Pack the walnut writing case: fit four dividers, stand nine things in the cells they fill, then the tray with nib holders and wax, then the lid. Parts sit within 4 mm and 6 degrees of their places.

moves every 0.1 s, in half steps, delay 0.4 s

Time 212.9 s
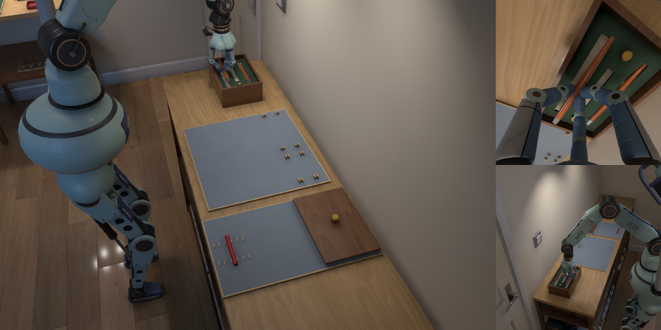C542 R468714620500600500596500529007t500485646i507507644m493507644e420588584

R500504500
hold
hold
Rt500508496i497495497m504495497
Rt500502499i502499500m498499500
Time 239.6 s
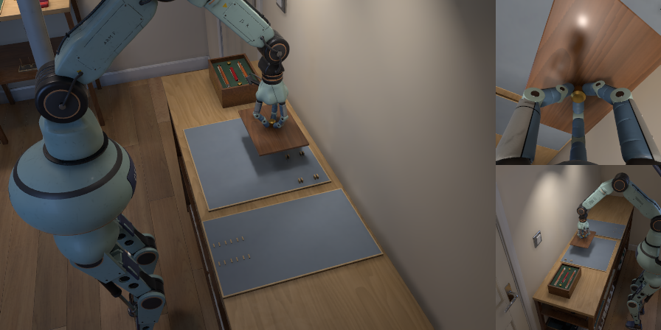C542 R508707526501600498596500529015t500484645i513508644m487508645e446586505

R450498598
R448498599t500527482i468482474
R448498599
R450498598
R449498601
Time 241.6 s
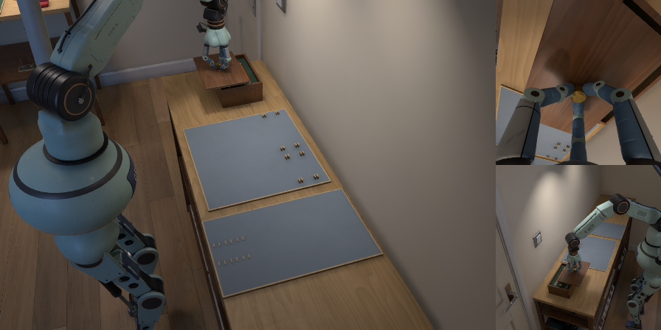C542 R464706612500600499596500529015t500485645i513508644m487508645e424600548

hold
R515502515
R532506531
R543510539
R544510540
R538512534
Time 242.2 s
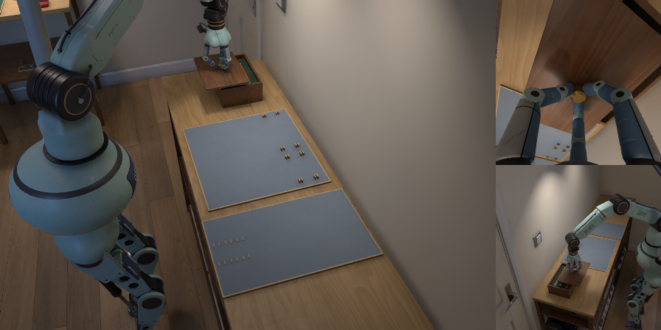C542 R464707612500600499596500529015t500485645i513508644m487508645e424600548

R529514525
R515512515
R505508506
R500506500
R500504500
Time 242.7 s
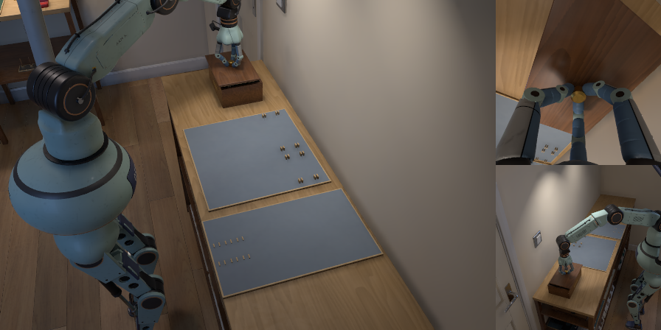C542 R476710622500600499596500529015t500485645i513508644m487508645e430619554

R500506500
R500506500
hold
R500500500
hold
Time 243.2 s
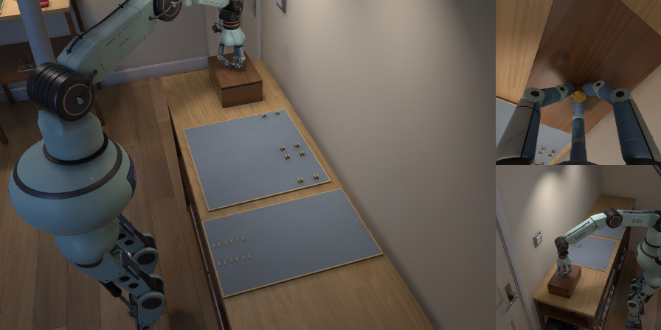C542 R476713623500600499596500529015t500485645i513508644m487508645e430622555

hold
R500502500t500514493i482490490m518489489
Rt500499500i499500500m501500500
Rt500498500i502501500m498501500
R500502500t500496500i503502500m497502500
Ri503502500m497502500
Ri502501500m498501500
Rt500498500i502501500m498501500
Rt500498500m498501500
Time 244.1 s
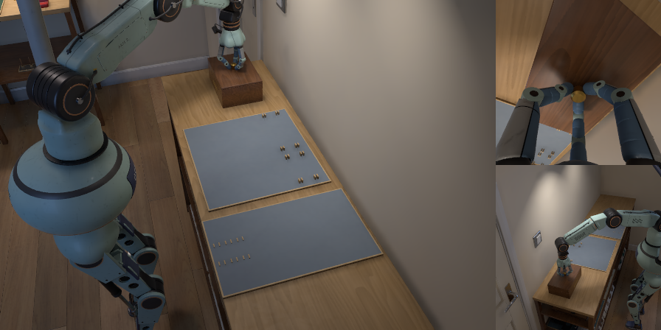C542 R476713623500600499596500529020t500482645i515509645m485509645e430622555

Rt500497501i503501501m497501501
Rt500497501i503502501m497501501
Rm498501501
Rt500498501i502502501
Ri502501501
R500488500t500490500i509505501m492505500
R500468500t500489500i511506501
R495448498t500493500i507504500m494504500
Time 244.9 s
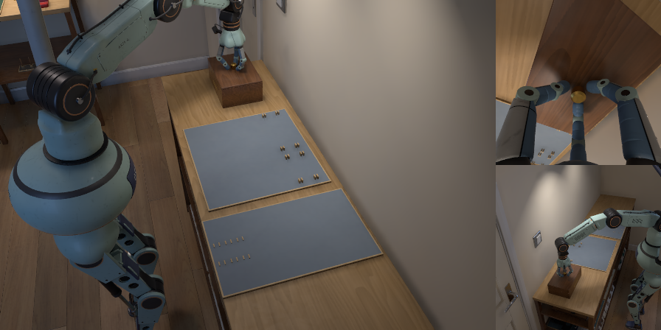C542 R476713623500600499596500529031t500476646i520512646m480511646e430622555

R481440494t500499500i502501500
R462442488i499499500
R442452483
R433462481
R441468481
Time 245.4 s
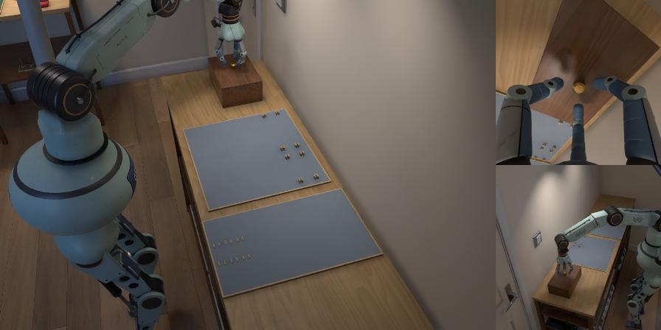C542 R475705623500600499596500529050t500467646i529517647m473516646e430618554

R460478487
R482490496
hold
hold
hold
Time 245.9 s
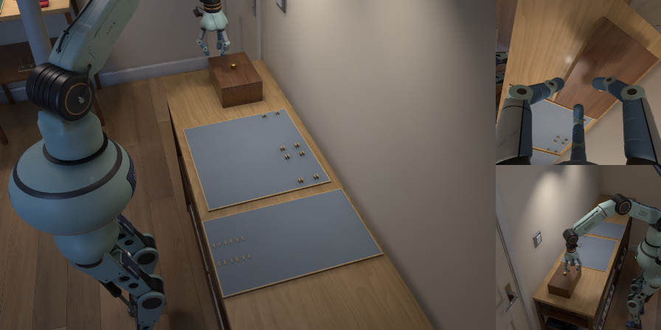C542 R461694618501600500596499529048t500468646i528516647m473516646e421599549

hold
hold
hold
hold
hold
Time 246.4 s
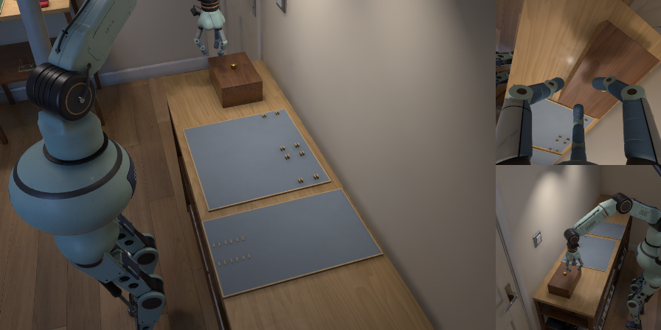C542 R460694618500600499596500529048t500468646i528516647m473516646e420597548

hold
hold
hold
hold
hold
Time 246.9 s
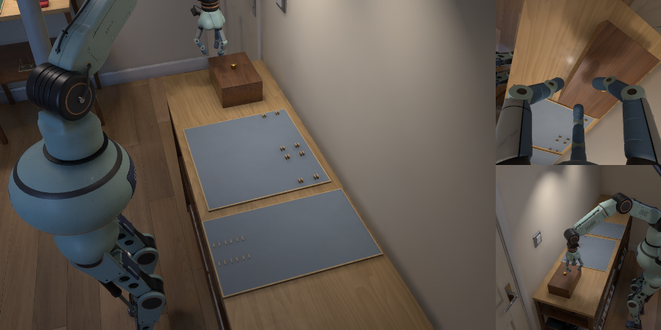C542 R460694618500600499596500529048t500468646i528516647m473516646e420597548

done
